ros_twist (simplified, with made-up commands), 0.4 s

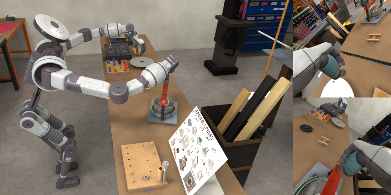R 901 -230 188, -1 -1 -100, 35 94 -1, 9, tips 22 43 153, 30 72 154, 6 73 154. L 883 414 193, 0 1 -100, -71 71 0, 16, tips 21 -40 153, 30 -76 155, 6 -76 155. Base. Camera 208 -1744 1107, 28 79 -54, 95 -32 3

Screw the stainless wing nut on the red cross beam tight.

right_twist: {linear: {x: 0.004, y: 0.005, z: -0.001}, angular: {x: 0.00, y: 0.00, z: -1.28}}
right_gripper: {position: 0.000}
right_thumb: {thumb_x: 0.000, thumb_y: 0.000, thumb_z: 0.000}
right_index: {index_x: 0.000, index_y: 0.000, index_z: 0.000}
right_middle: {middle_x: 0.000, middle_y: 0.000, middle_z: 0.000}
left_twist: {linear: {x: 0.000, y: 0.000, z: 0.000}, angular: {x: 0.00, y: 0.00, z: 0.00}}
left_gripper: {position: 0.016}
left_thumb: {thumb_x: 0.000, thumb_y: 0.000, thumb_z: 0.000}
left_index: {index_x: 0.000, index_y: 0.000, index_z: 0.000}
left_middle: {middle_x: 0.000, middle_y: 0.000, middle_z: 0.000}
cmd_vel: {linear: {x: 0.000, y: 0.000}, angular: {z: 0.000}}
